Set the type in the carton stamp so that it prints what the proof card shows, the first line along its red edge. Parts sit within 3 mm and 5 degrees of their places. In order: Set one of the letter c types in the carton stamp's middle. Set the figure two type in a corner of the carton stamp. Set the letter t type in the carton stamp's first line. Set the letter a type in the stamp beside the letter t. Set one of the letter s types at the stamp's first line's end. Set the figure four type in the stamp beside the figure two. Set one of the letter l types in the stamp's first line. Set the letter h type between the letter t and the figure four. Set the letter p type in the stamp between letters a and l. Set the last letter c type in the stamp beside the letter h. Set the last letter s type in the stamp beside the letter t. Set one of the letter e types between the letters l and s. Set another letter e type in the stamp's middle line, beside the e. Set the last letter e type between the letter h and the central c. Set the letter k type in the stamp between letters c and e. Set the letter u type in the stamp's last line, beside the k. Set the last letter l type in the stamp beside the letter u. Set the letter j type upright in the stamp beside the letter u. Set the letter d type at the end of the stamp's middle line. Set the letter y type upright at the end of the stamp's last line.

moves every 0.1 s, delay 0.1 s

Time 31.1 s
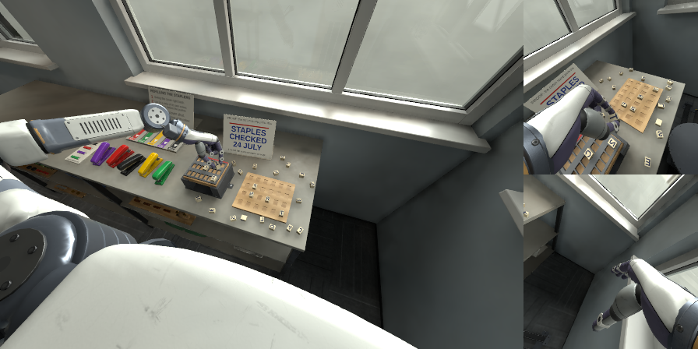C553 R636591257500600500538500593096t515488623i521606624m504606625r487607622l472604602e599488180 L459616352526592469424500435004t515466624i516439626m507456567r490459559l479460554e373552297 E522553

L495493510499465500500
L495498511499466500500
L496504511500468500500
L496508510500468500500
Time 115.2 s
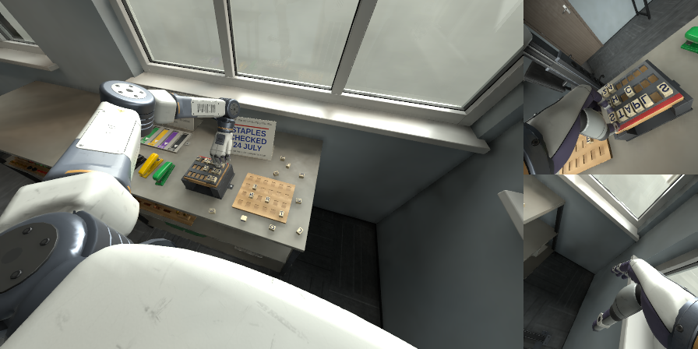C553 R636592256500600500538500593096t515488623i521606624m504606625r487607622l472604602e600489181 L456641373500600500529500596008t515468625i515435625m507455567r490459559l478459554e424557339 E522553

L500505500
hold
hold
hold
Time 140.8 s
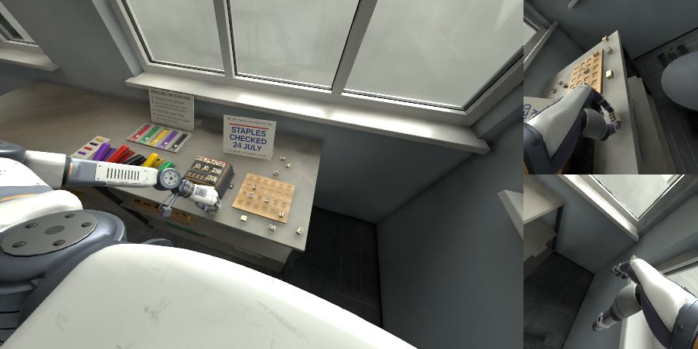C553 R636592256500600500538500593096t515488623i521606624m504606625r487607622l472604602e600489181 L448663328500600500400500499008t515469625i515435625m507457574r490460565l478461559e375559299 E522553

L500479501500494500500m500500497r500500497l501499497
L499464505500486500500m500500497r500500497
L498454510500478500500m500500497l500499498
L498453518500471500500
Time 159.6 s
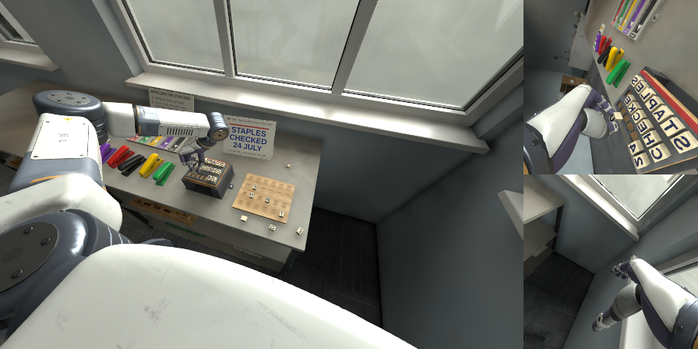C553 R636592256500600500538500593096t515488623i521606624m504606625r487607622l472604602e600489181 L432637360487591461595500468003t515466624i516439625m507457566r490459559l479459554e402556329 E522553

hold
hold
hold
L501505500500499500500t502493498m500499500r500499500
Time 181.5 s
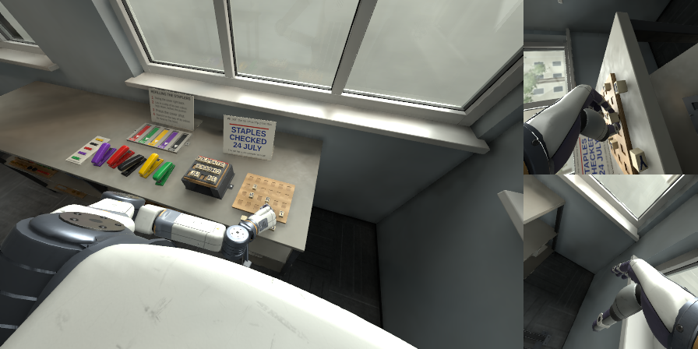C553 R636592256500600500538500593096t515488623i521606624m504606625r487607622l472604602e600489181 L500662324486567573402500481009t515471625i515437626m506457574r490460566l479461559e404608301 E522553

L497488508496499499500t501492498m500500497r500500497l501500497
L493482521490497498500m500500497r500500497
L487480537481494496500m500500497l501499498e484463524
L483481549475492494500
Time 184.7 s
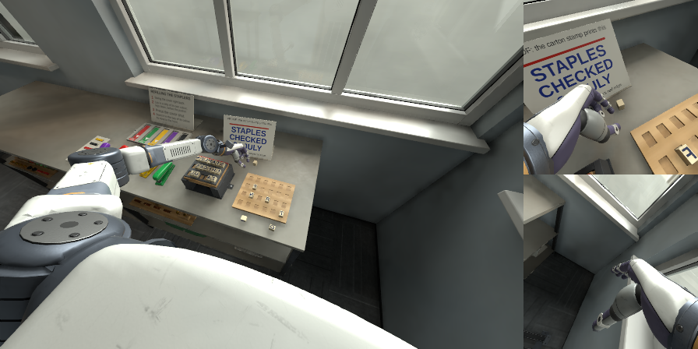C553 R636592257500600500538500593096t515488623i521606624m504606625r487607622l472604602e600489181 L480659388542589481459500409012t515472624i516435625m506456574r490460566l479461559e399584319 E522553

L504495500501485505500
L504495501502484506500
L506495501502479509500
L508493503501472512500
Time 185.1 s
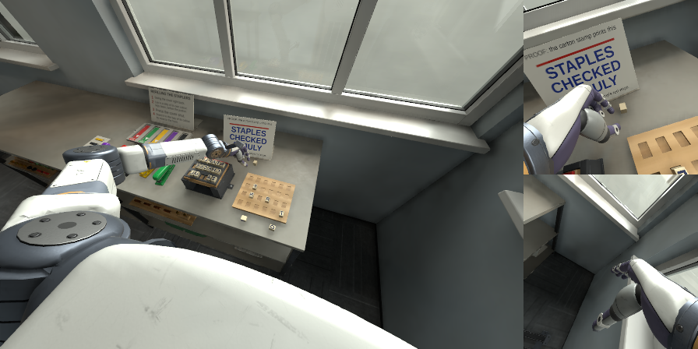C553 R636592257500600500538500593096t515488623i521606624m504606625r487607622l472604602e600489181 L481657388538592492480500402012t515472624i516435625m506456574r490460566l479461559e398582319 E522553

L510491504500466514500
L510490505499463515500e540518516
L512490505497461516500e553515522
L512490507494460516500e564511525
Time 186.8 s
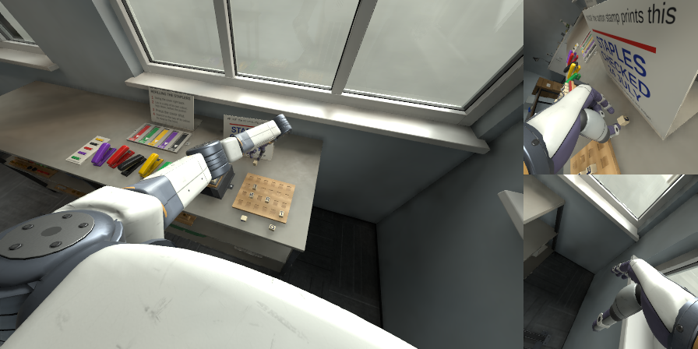C553 R636592256500600500538500593096t515488623i521606624m504606625r487607622l472604602e600489181 L491655394493598484592500462012t515472624i516435625m506456574r490460566l479461559e462591332 E522553

hold
L500501500
hold
hold
hold
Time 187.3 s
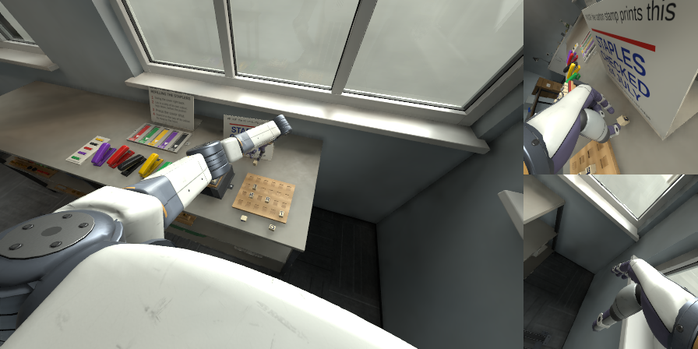C553 R636592256500600500538500593096t515488623i521606624m504606625r487607622l472604602e600489181 L491655394493598484592500462012t515472624i516435625m506456574r490460566l479461559e462591332 E522553

L500510500
L500519501
L501521500500501500500
L501515500
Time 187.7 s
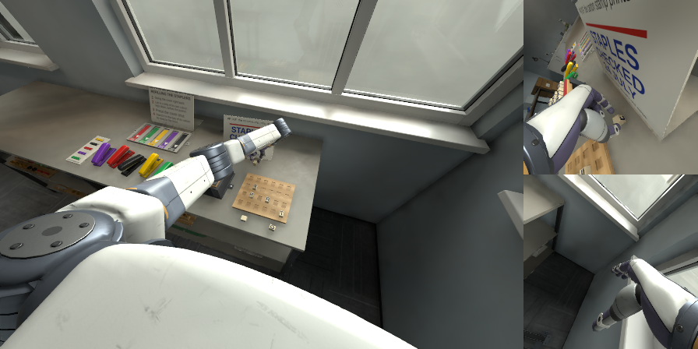C553 R636592257500600500538500593096t515488623i521606624m504606625r487607622l472604602e600489181 L491660394493598484592500462012t515472624i516435625m506456574r490460566l479461559e465592331 E522553

L500508500
hold
hold
L500500500
Lt500495500i500505500
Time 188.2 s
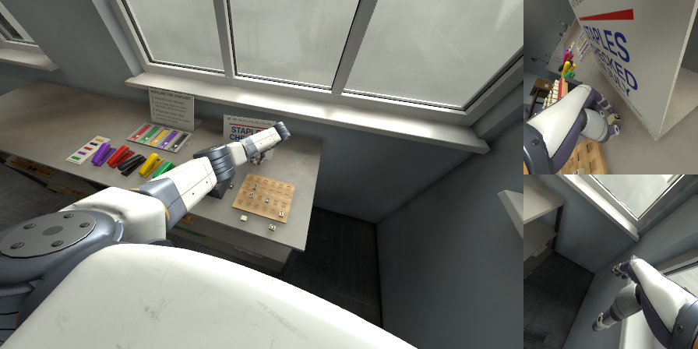C553 R636592256500600500538500593096t515488623i521606624m504606625r487607622l472604602e600489181 L491663394493599484592500461012t515472624i516435625m506456574r490460566l479461559e467593330 E522553

hold
Lt500495500i500505500
Lt500496500i500505500
Lt500498499i500503499
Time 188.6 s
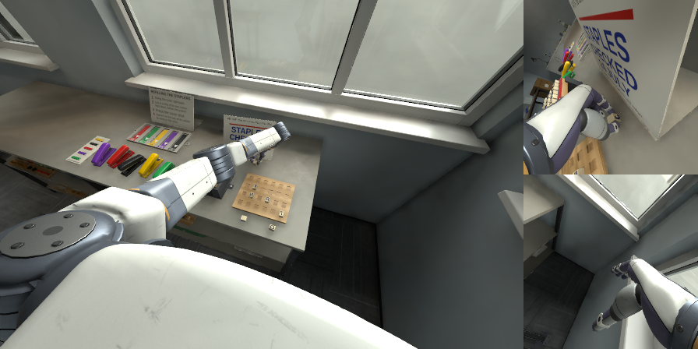C553 R636592256500600500538500593096t515488623i521606624m504606625r487607622l472604602e600489181 L491663394493599484592500461005t515468625i516439626m506456574r490460566l479461559e467593330 E522553

Lt500495498i501506498m500500498r500500498l500500499
L500499500m500500497r500500497l500500497
L500494500501502499500t501493498i501506498m500500497r500500497
L500488500503506498500m500500497r500500497l501499498
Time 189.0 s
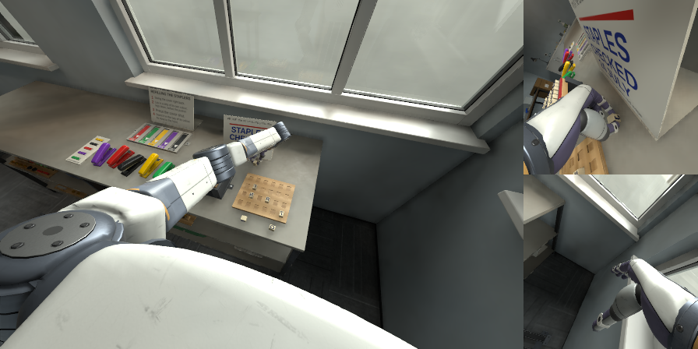C553 R636592256500600500538500593096t515488623i521606624m504606625r487607622l472604602e600489181 L491663394493599484592500461004t515468624i516441625m506456572r490460564l478460557e466593330 E522553

L500483499507514496500m500500497r500500497l501499498e456506503
L500482497510521495500m500500497l500499498e446505502
L500482496512526492500
L502481495513532488500m500500497r500499498l500500499
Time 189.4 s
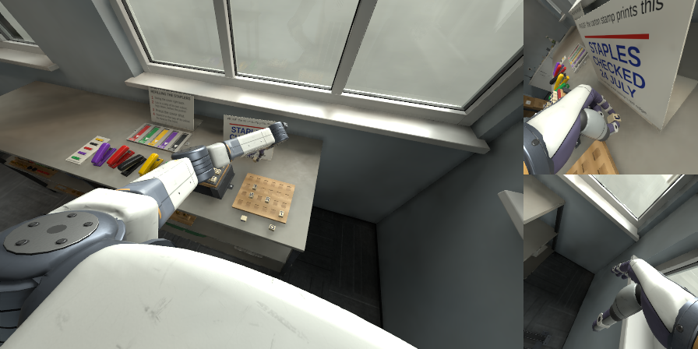C553 R636592256500600500538500593096t515488623i521606624m504606625r487607622l472604602e600489180 L491657394496600494584500445004t515467624i516441625m506456569r490460561l479459555e451595331 E522553

L504481494513536485500
L506483493511538483500
L508486493509538481500e440489485
L511490493507538479500e447486485
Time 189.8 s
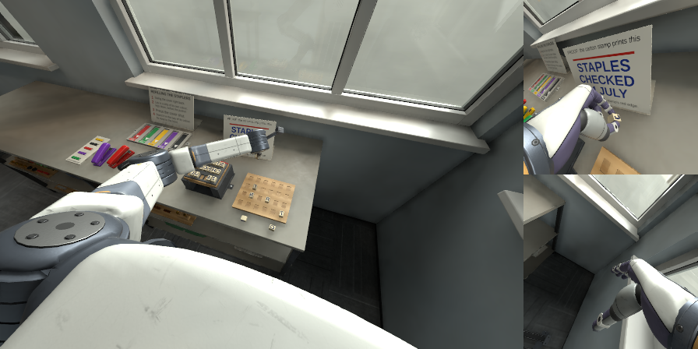C553 R636592257500600500538500593096t515488623i521606624m504606625r487607622l472604602e600489181 L494649392520598509543500409004t515467624i516441625m507456566r490459559l478459554e425594327 E522553

L513495492504537479500e459486486
L513499492501536480500e471485491
L513500494499533481500
L510501498499525485500
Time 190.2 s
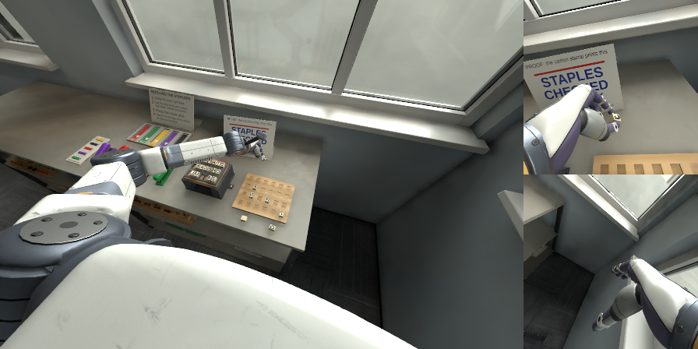C553 R636592257500600500538500593096t515488623i521606624m504606625r487607622l472604602e600489181 L500648387547588495492499400004t515467624i516441625m507456566r490459559l478459554e407589322 E522553

L507501500499518489500
L506502500498514491500
L506502500498513492500e507504503
L508503499497514492500e511520496
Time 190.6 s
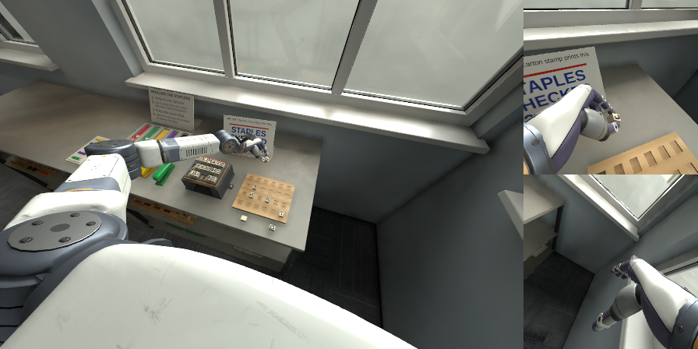C553 R636592256500600500538500593096t515488623i521606624m504606625r487607622l472604602e600489181 L504648386557580479466499406004t515467624i516441625m507456566r490459559l478459554e406583324 E522553

L510506496496518491500e520533493
L515507494495521489500e531534496
L525513487496517491500
L536519480498509495500
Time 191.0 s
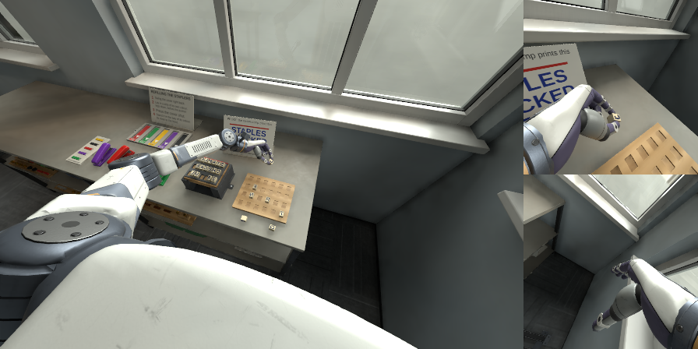C553 R636592256500600500538500593096t515488623i521606624m504606625r487607622l472604602e600489181 L509650383559570459444500417004t515467624i516441625m507456566r490459559l478459554e414594323 E522553

L539524477
L534524479
L522521487
L511519493
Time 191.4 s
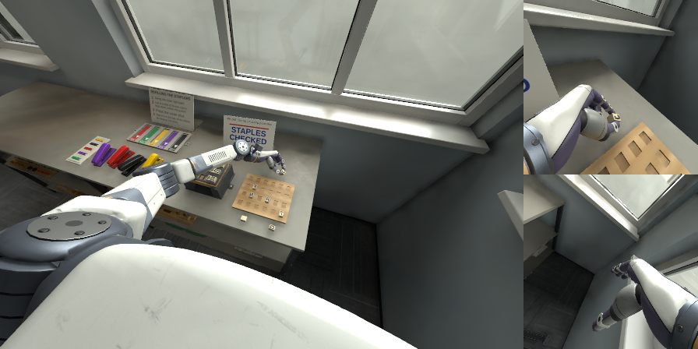C553 R636593257500600500538500593096t515488623i521606624m504606625r487607622l472604602e600489181 L523659375558568456440500420004t515467624i516441625m507456566r490459559l478459554e425602322 E522553

L503513498
L500506500
L499502501
L498502501
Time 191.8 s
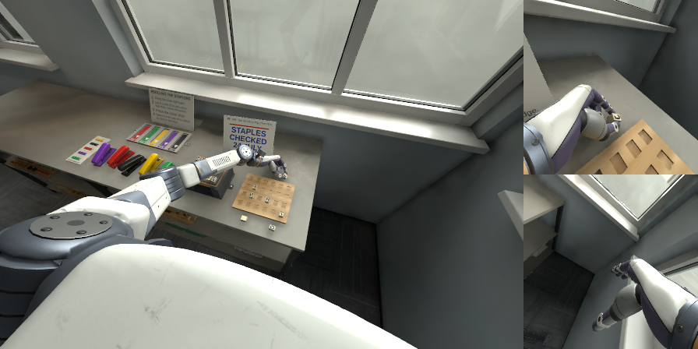C553 R636592256500600500538500593096t515488623i521606624m504606625r487607622l472604602e600489181 L525664374559568456440500420004t515467624i516441625m507456566r490459559l478459554e428605320 E522553

L497503502
L496504503
L497504503
L498503502
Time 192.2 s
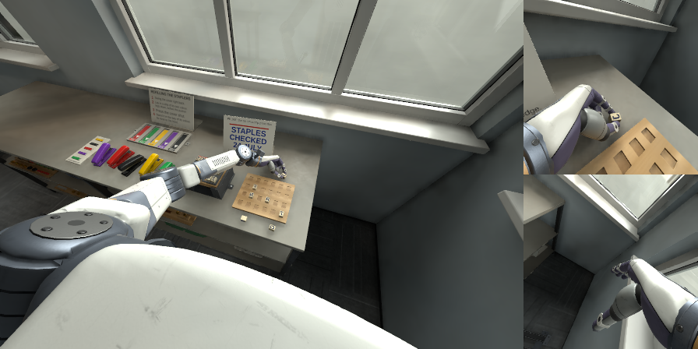C553 R636593256500600500538500593096t515488623i521606624m504606625r487607622l472604602e600489181 L524665375558568456440500420004t516467624i516441625m507456566r490459559l478459554e429605320 E522553

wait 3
Lt499497499i500503499
Lt500499500i500501500
Lt500502500i500498500
Lt500504500i500496500
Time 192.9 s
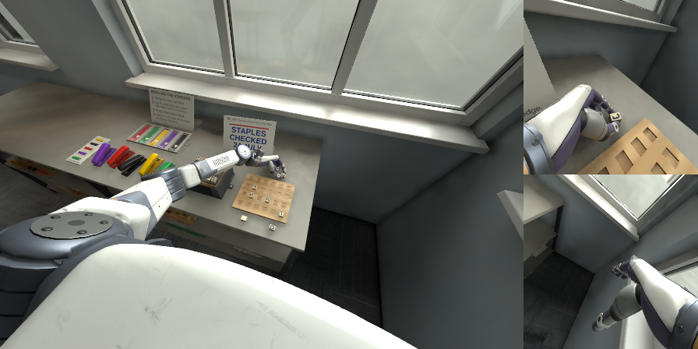C553 R636592257500600500538500593096t515488623i521606624m504606625r487607622l472604602e600489181 L523665375559568456440500420005t516468624i516440625m507456566r490459559l478459554e429606320 E522553

L500500500
Lt500502500
hold
Li500498500m500501503r500500502l500500502
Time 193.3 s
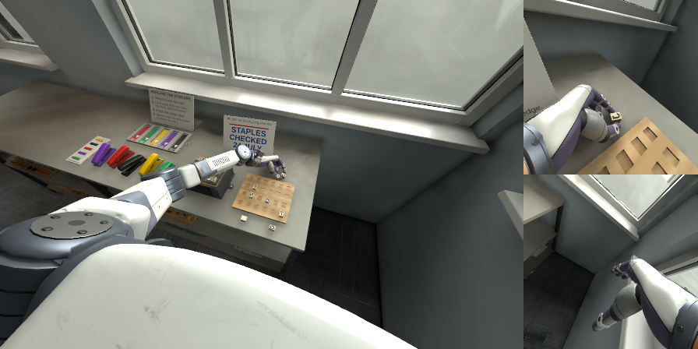C553 R636592256500600500538500593096t515488623i521606624m504606625r487607622l472604602e600489181 L523665375558568456440500420010t516472624i516436625m507456566r490459559l478459554e429605320 E522553

Lt499500500i499498500m500502504
L500499500m500502504
L500495499t499500500m500501503r500500502l500500502
L499485499m500500502e490490506
L500480500500498501500m500499502r500500502l500500502e485485508
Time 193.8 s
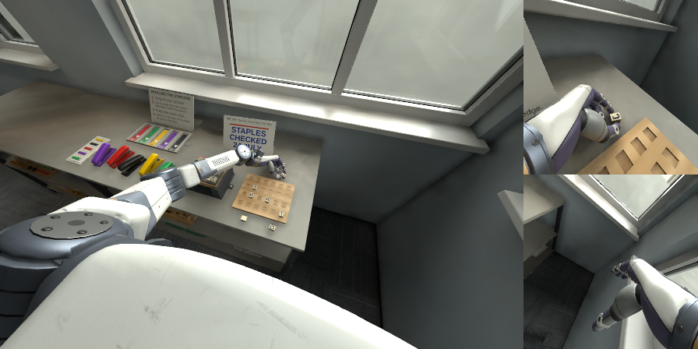C553 R636592256500600500538500593096t515488623i521606624m504606625r487607622l472604602e600489181 L523665375558568456440500420010t515472624i515434625m507458571r490459562l478460556e428605320 E522553

L499484500502492504500r500500502e481482508
L500492498503488506500m500499502r500500502
L500495498504486506500r500500502l501501501
L500496498503487506500e490476512
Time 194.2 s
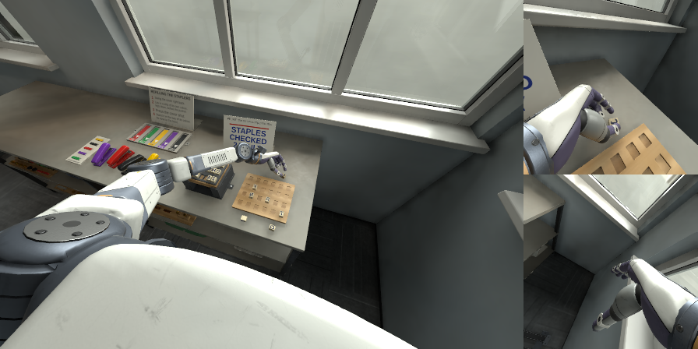C553 R636592257500600500538500593096t515488623i521606624m504606625r487607622l472604602e600489181 L523659375559572464448499415011t515472624i515434625m507457573r490459564l478460558e421598323 E522553

L501496497502489505500m499499501r500501501e493488505
L501497497501490505500l500501501e496503497
L501498499501490505500
L501497500502489505500
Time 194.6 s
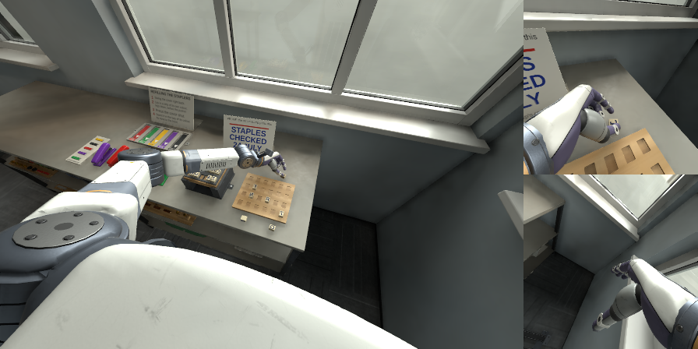C553 R636592256500600500538500593096t515488623i521606624m504606625r487607622l472604602e600489181 L523657374558578476462499407012t515472624i515434625m506457574r490460566l479461559e418592326 E522553

L501497499502489505500
L500497499502489505500
L501497499502484508500
L503496498502474514500e523521493
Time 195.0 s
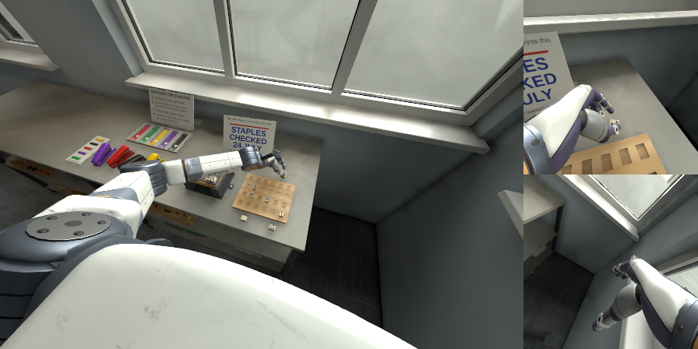C553 R636592257500600500538500593096t515488623i521606624m504606625r487607622l472604602e600489181 L523656374555582486477499403012t515472624i515434625m506457574r490460566l478461560e418599321 E522553

L504493498500465519500e541521498
L505491498498460521500e557516504
L505491499495460521500e568509507
L506492499492460521500e576501508
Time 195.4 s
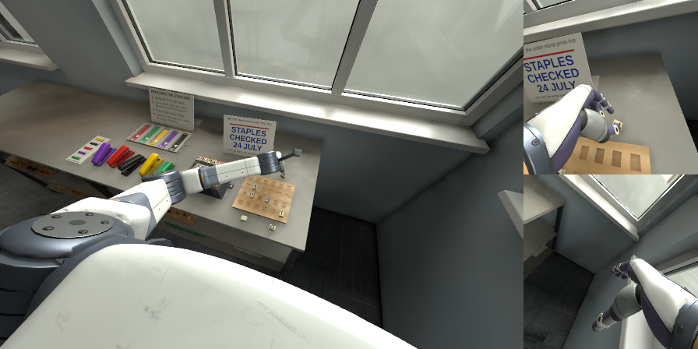C553 R636592257500600500538500593096t515488623i521606624m504606625r487607622l472604602e600489181 L523654375536593507521499402012t515472624i515434625m506457574r490460566l478461560e432607319 E522553

L505494499490461519500e576493506
L505499499489464516500e571488503
L504504499489473512500
L503508499493484508500
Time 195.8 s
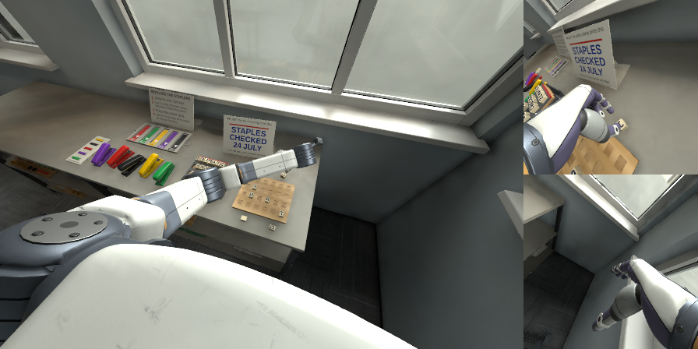C553 R636592256500600500538500593096t515488623i521606624m504606625r487607622l472604602e600489181 L524652374507600507569500428012t515472624i515434625m506457574r490460566l478461560e461606321 E522553

L501508499497493504500
hold
hold
hold
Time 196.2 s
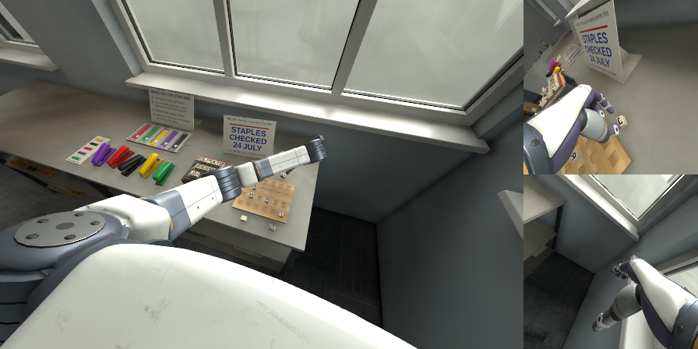C553 R636592256500600500538500593096t515488623i521606624m504606625r487607622l472604602e600489181 L524655374500600500580501439012t515472624i515434625m506457574r490460566l478461560e471604321 E522553

hold
hold
hold
L500499501
hold
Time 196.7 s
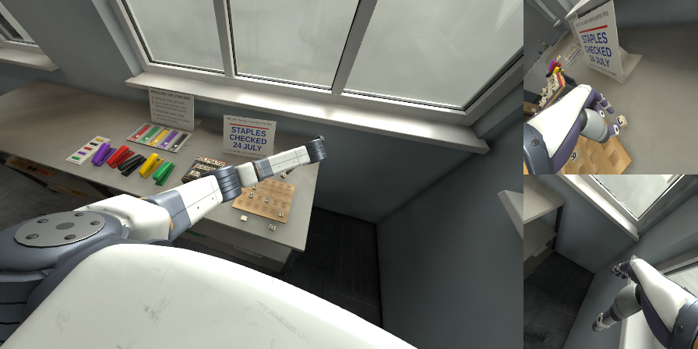C553 R636592256500600500538500593096t515488623i521606624m504606625r487607622l472604602e600489181 L525655374500600500579501439012t515472624i515434625m506457574r490460566l478461560e471604321 E522553

hold
hold
L500506500t500503500i500497500
L500511500500501500500
L500516499
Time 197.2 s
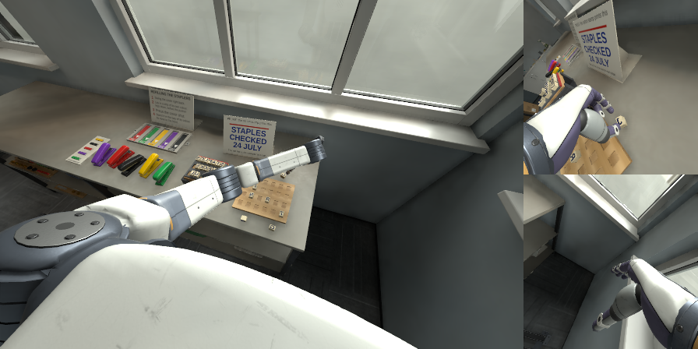C553 R636592257500600500538500593096t515488623i521606624m504606625r487607622l472604602e600489181 L525656374500600500579500439014t515473624i515433625m506456574r490460566l478461560e471604321 E522553

L500516499500501500500
L500515500
L500510500
L500505500
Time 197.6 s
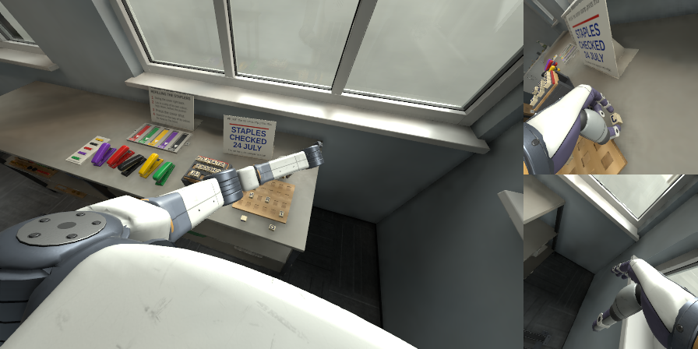C553 R636592256500600500538500593096t515488623i521606624m504606625r487607622l472604602e600489181 L525662374500600500578501438016t515475624i515431625m506456574r490460566l478461560e472605319 E522553

hold
L500500500
hold
Lt500495500i500505500
hold
Li500505500
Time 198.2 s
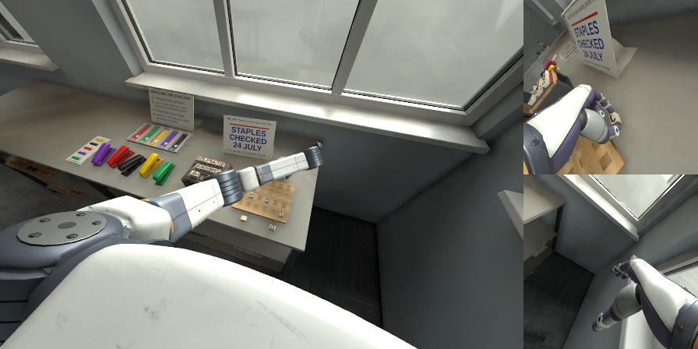C553 R636592256500600500538500593096t515488623i521606624m504606625r487607622l472604602e600489181 L525663374500600500578500438013t515472624i515434625m506456574r490460566l478461560e472606319 E522553

Lt500496500i500505500
Lt500499500i500502500
Lt501495499i501506498m500500498r500499498l501499498
L499499500m500500497r500500497
L495491499500502500500t501493498i501507498m500500497r500500497l501500497
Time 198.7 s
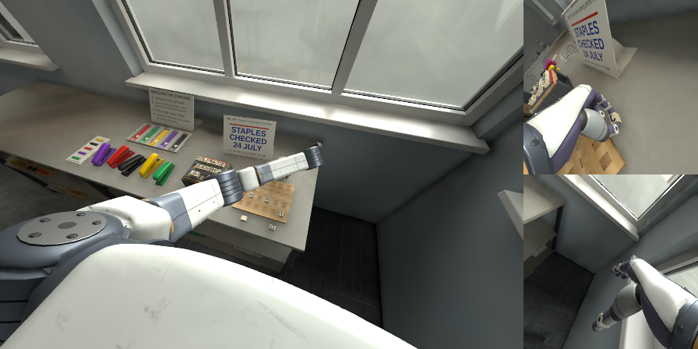C553 R636592256500600500538500593096t515488623i521606624m504606625r487607622l472604602e600489181 L525663374500600500578500438009t515471624i515437626m506456574r490460565l479461559e472606319 E522553

L487482498500505500500m500500497r500500497l500500498
L470476495500510500500m500500497r500500497l500500498
L453474492499515500500t500494499m500500497l500500498e432503508
L442473490499520500500e418498506
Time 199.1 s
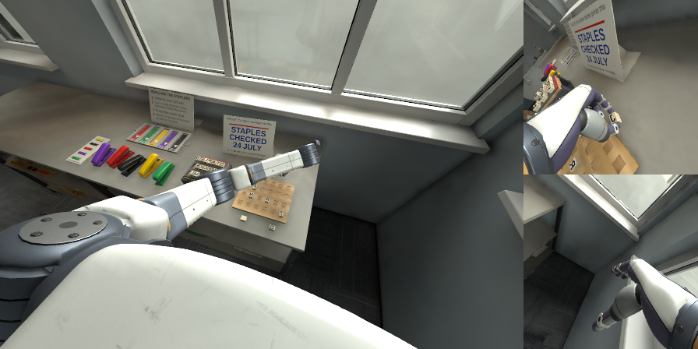C553 R636593256500600500538500593096t515488623i521606624m504606625r487607622l472604602e600489181 L519657373500600501574501432009t515470624i516437625m506456570r490460561l479461556e462607320 E522553

L438473489500523500500m500500498r500499499l500499498e413490501
L437473489500525500500e412483495
L436473489499527500500e410473489
L436474489499529500500r499499499e410463482
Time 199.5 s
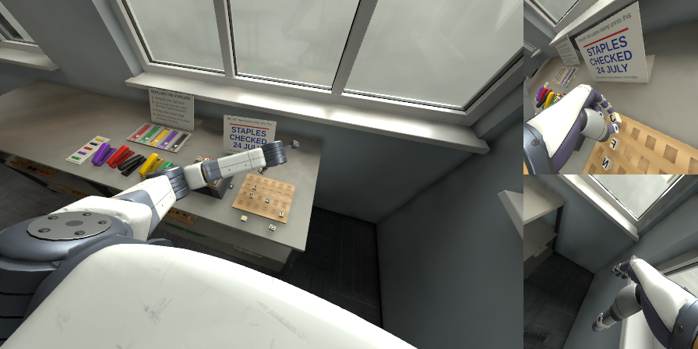C553 R636592256500600500538500593096t515488623i521606624m504606625r487607622l472604602e600489180 L495646369500600501550501413009t515470624i516437625m506456567r491459560l479460554e428604321 E522553

L437474489499529500500e413451475
L437474489500528500500e418439468
L437475489500527500500
L436480488500526500500
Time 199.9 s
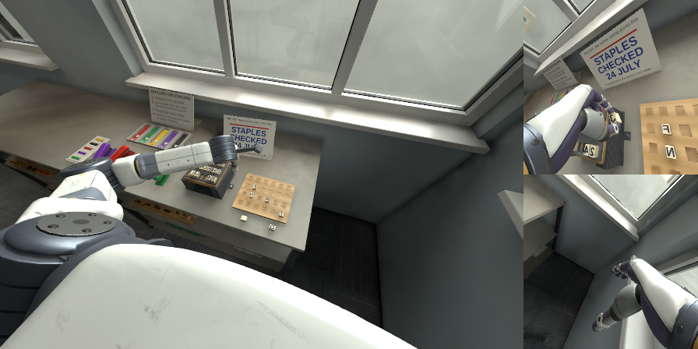C553 R636592256500600500538500593096t515488623i521606624m504606625r487607622l472604602e600489180 L469635364500600500511500401009t515470624i516437625m506456567r490458559l479460553e392585311 E522553

L437485488499524500500
L445499491499519499500
L457512494500514499500
L475520497500509499500
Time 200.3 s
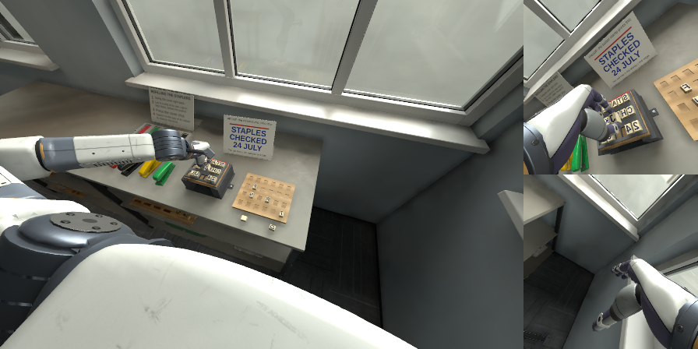C553 R636592257500600500538500593096t515488623i521606624m504606625r487607622l472604602e600489181 L444629359499600500478500403009t515470624i516437625m506456567r490458559l478459553e372552294 E522553

L489519499500505500500
L496513500
L499505500500501500500
hold
